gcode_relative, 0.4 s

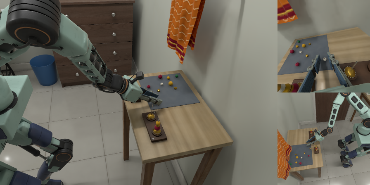R 631 86 51, 80 19 -57, 24 -97 1, 30. Base. Camera 441 -561 653, 13 75 -65, 99 -13 5

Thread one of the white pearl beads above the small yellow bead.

G91 G1 X8.8 Y2.8 Z-19.7
